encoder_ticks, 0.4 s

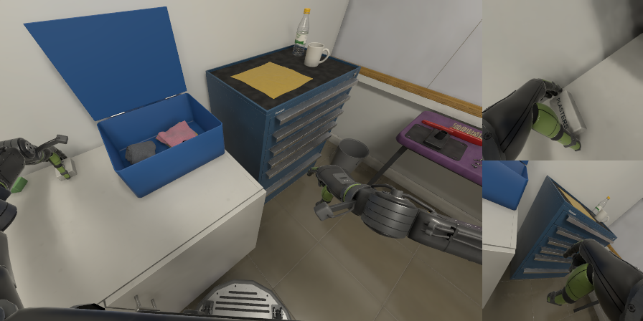R joints 43 71 -64 143 17 -65 72, 401 -197 125, 27 8 -96, 94 16 28, 54, tips 15 -1 125, 15 94 125, 7 43 74, -10 41 66, -21 39 60. L joints 58 58 -57 26 73 -37 9, 520 724 26, 4 3 -100, -75 -66 -5, 96, tips 15 12 123, 21 -105 124, 4 -106 125, -12 -107 122, -28 -103 103. Torso joints 396. Base. Head 3 49. Camera 100 5 582, 66 3 -75, 5 -100 0
2534,2851,1319,3679,2242,1314,2862,54,15,-1,125,15,94,125,7,43,74,-10,41,66,-21,39,60,2707,2703,1395,2340,2874,1623,2153,96,15,12,123,21,-105,124,4,-106,125,-12,-107,122,-28,-103,103,396,0,0,2048,2080,2602

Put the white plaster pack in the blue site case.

2534,2851,1319,3679,2242,1314,2862,54,15,-1,125,15,93,125,7,43,74,-10,41,66,-20,39,59,2706,2690,1400,2317,2880,1632,2136,96,15,11,124,21,-105,124,4,-105,125,-12,-106,122,-28,-105,103,396,0,0,2048,2079,2602
